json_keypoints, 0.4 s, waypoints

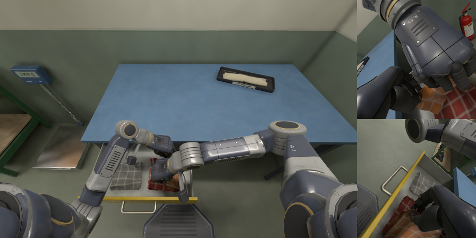R 254 59 861, 0 -8 -100, 1 100 -8, 1, tips 17 41 123, 22 57 126, 4 57 125, -13 52 121, -28 53 110. L 358 57 861, 0 -8 -100, 1 100 -8, 0, tips 17 -44 122, 21 -59 125, 4 -57 125, -12 -53 122, -28 -55 109. Base. Head 0 52. Camera 108 0 1462, 61 0 -79, 0 -100 0
{"right": {"points": [254.1, 68.4, 980.5, 253.9, 48.8, 861.7, 254.1, 69.5, 860.1], "thumb": [16.7, 41.2, 123.0], "index": [21.7, 57.3, 125.7], "middle": [4.4, 56.8, 125.4], "ring": [-13.0, 51.9, 121.5], "little": [-27.8, 52.7, 109.6]}, "left": {"points": [358.2, 66.4, 981.0, 358.2, 67.1, 860.6, 357.9, 47.2, 862.2], "thumb": [16.7, -43.8, 121.6], "index": [21.0, -58.8, 125.3], "middle": [4.5, -57.4, 124.8], "ring": [-12.2, -52.9, 121.7], "little": [-27.6, -54.6, 109.1]}, "base": [0.0, 0.0, 0.000], "head": [0.000, 0.908]}

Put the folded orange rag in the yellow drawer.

{"right": {"points": [254.0, 133.1, 929.0, 253.6, 101.9, 812.7, 253.7, 121.6, 809.1], "thumb": [17.5, 56.1, 117.0], "index": [20.6, 45.9, 121.5], "middle": [4.6, 51.6, 122.9], "ring": [-12.8, 52.0, 121.7]}, "left": {"points": [358.9, 131.4, 928.8, 358.5, 119.8, 808.9, 358.3, 100.1, 812.5], "thumb": [17.4, -53.5, 118.0], "index": [20.3, -47.6, 121.3], "middle": [4.3, -53.0, 122.7], "ring": [-12.2, -53.2, 121.7], "little": [-27.5, -55.3, 109.1]}}
